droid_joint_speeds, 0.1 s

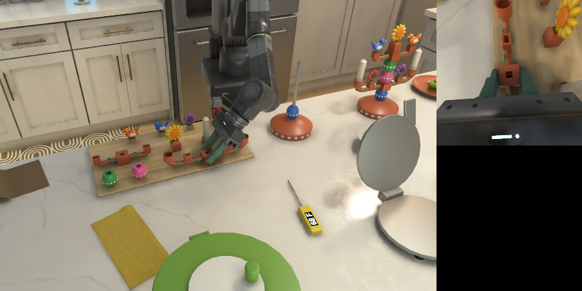R joints 4 59 70 -54 53 -71, 710 -232 945, 13 -66 -74, -98 -20 0, 37. Torso joints 488. Base. Camera 1571 -359 1613, -79 15 -59, 18 98 0

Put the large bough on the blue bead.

[0.00, 0.00, -0.02, 0.03, 0.03, -0.04, 0.78, 0.000, 0.000, 0.000, 0.00]
